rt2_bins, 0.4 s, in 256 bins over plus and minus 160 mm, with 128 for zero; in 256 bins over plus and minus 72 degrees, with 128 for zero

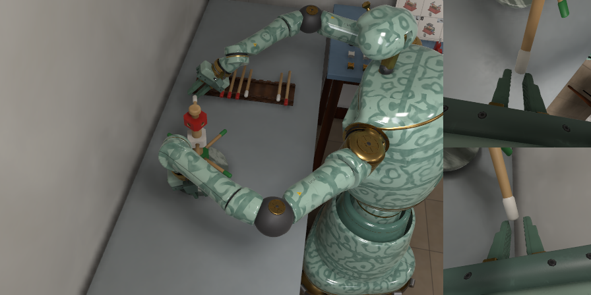R 703 99 183, 59 40 -71, 61 37 71, 21. L 485 449 181, -20 -17 -97, -83 -50 26, 19. Base. Camera 106 1034 1232, 30 -56 -77, -89 -45 -1

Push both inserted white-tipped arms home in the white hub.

0 127 129 128 128 128 128 255 128 128 128 128 128 128 255 128 128 128
